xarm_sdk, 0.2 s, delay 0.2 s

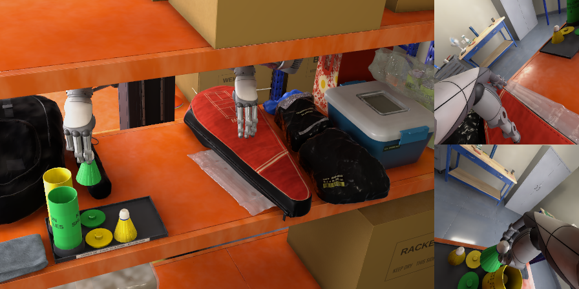R 733 -579 263, 6 -3 -100, 86 -50 6, 17, tips 15 29 134, 26 65 136, 7 59 135, -11 45 62. L 679 -63 186, 0 0 -100, -92 40 0, 104, tips 9 10 133, 25 -112 135, 6 -113 135, -11 -113 131. Base. Camera 1847 -938 1064, -69 47 -55, 53 84 5
right.set_servo_cartesian([733.0, -579.1, 262.9, 176.4, -0.2, 59.7])
right.set_gripper_position(136)
right.move_thumb(15.1, 29.5, 134.2)
right.move_index(25.8, 65.2, 135.6)
right.move_middle(6.8, 59.4, 135.0)
right.move_ring(-10.6, 44.9, 62.5)
left.set_servo_cartesian([679.4, -63.4, 186.0, 179.8, -0.1, -113.6])
left.set_gripper_position(850)
left.move_thumb(8.8, 10.0, 133.1)
left.move_index(24.9, -112.4, 134.9)
left.move_middle(6.5, -112.6, 135.3)
left.move_ring(-11.4, -113.2, 131.3)
base.move(0.0, 0.0, 0.0)

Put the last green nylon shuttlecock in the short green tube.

right.set_servo_cartesian([754.3, -641.6, 269.3, 176.2, 0.2, 59.7])
right.set_gripper_position(16)
right.move_thumb(15.1, 41.2, 131.0)
right.move_index(24.6, 57.3, 133.6)
right.move_middle(6.6, 56.2, 133.7)
right.move_ring(-11.6, 46.3, 60.3)
left.set_servo_cartesian([679.7, -63.4, 186.5, 179.8, -0.1, -113.6])
left.move_thumb(8.8, 9.9, 133.1)
left.move_ring(-11.4, -113.3, 131.3)
base.move(-0.2, 0.0, 0.0)
